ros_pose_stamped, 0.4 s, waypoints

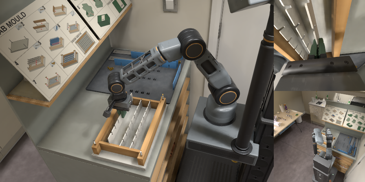R 473 229 95, 0 0 -100, 100 5 0, 2. Base. Camera 18 934 968, 34 -66 -67, -92 -37 -10
pose: {position: {x: 0.4734, y: 0.2291, z: 0.0951}, orientation: {x: 0.691, y: 0.723, z: -0.002, w: 0.000}}
gripper: {position: 0.0024}
base: {forward: 0.0000, left: 0.0000, turn_left: 0.000}

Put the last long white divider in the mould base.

pose: {position: {x: 0.4738, y: 0.2286, z: 0.0645}, orientation: {x: 0.691, y: 0.723, z: -0.001, w: 0.000}}
gripper: {position: 0.0003}
